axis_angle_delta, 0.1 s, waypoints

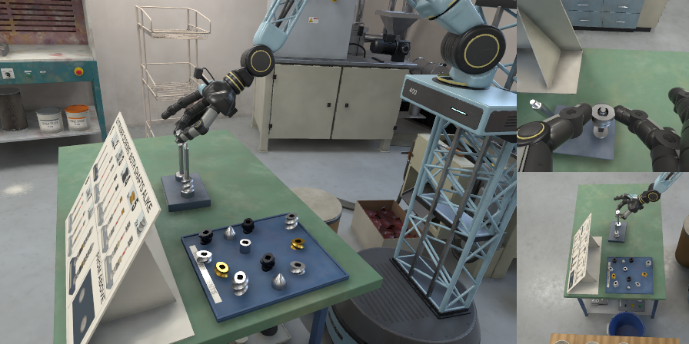R 906 -2 171, 74 13 -66, 18 -98 0, 25, tips 0 -25 175, 30 94 177, 0 23 178, -30 95 176. Camera 948 927 532, -24 -86 -46, -97 24 6

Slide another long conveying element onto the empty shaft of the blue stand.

position: -0.1 0.0 -3.3; rotation: 0.78 0.61 -0.11 0.1; gripper: 0.9; thumb: 0.0 1.2 -0.4; middle: 0.0 -1.8 -0.6; ring: 0.0 0.0 -0.1
